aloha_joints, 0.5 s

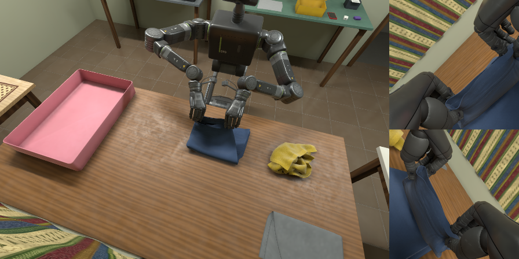R joints 110 33 -103 102 49 -48 54, 612 -52 116, 31 0 -95, 81 53 26, 0, tips 17 38 124, 22 52 126, 3 47 125, -12 47 122, -28 49 109. L joints 73 32 -57 108 29 -80 47, 607 99 116, 30 0 -95, -93 20 -30, 0, tips 16 -35 124, 22 -51 126, 3 -49 126, -13 -47 122, -27 -48 109. Torso joints 186. Base. Camera 1189 89 870, -55 -15 -82, -30 96 2
[1.268, 0.557, -0.993, 1.882, 0.500, -1.392, 0.828, 0.00, 0.016, -0.035, 0.124, 0.022, -0.051, 0.126, 0.003, -0.049, 0.126, -0.013, -0.047, 0.122, -0.027, -0.048, 0.109, 1.913, 0.582, -1.806, 1.779, 0.859, -0.842, 0.949, 0.00, 0.017, 0.038, 0.124, 0.022, 0.052, 0.126, 0.003, 0.047, 0.125, -0.012, 0.047, 0.122, -0.028, 0.049, 0.109, 0.186, 0.000, 0.000, 0.000]

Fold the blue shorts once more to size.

[1.268, 0.559, -0.992, 1.883, 0.501, -1.393, 0.827, 0.00, 0.022, -0.079, 0.099, 0.017, -0.023, 0.111, 0.005, -0.035, 0.118, -0.013, -0.047, 0.122, -0.027, -0.048, 0.109, 1.914, 0.583, -1.806, 1.780, 0.861, -0.843, 0.948, 0.00, 0.022, 0.079, 0.099, 0.018, 0.024, 0.111, 0.006, 0.035, 0.118, -0.012, 0.047, 0.122, -0.028, 0.049, 0.109, 0.186, -0.001, 0.000, 0.000]
